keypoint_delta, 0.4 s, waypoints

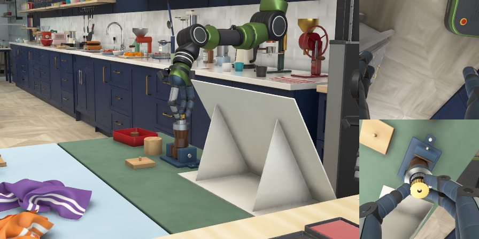R 5 255 1470, 1 100 1, 51 -2 86, 17, tips 0 -19 145, 12 15 146, -12 16 145. L 495 355 1227, 0 100 0, 62 0 79, 126, tips 0 75 145, 12 -74 147, -12 -74 147. Base. Camera 1204, 0 18 98, 100 0 0

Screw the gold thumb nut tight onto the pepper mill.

R501500501501499511492500482t500514496i500492497m500493498 L500500500500500500500499500 B500500500
